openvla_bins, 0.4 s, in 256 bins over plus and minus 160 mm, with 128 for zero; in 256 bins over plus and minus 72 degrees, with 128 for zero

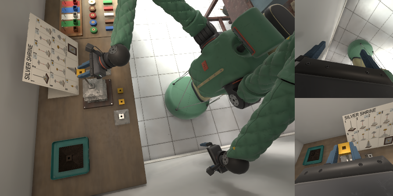R -304 -120 611, -91 26 33, -16 -94 28, 35. L 328 313 720, -8 30 95, -38 -89 25, 110. Base. Camera 880, 9 -30 -95

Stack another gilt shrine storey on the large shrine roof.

125 138 159 128 128 128 1 128 128 128 128 128 128 255 128 128 128
